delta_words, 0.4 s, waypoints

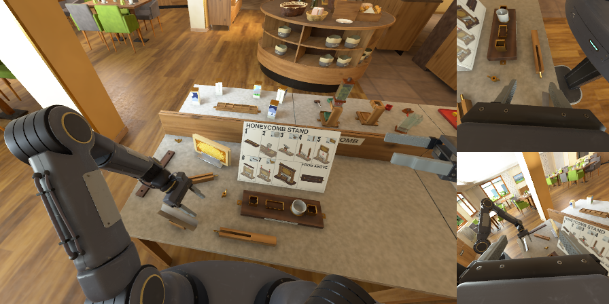R 348 283 266, -85 21 48, 53 31 79, 110. L -119 667 324, 67 71 -23, -33 0 -94, 68. Base. Camera 1584, 0 75 67, 100 0 0

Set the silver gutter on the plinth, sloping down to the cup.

R right 0 tipaway 0 L left 115 up 9 near 9 cw 3 B500500500
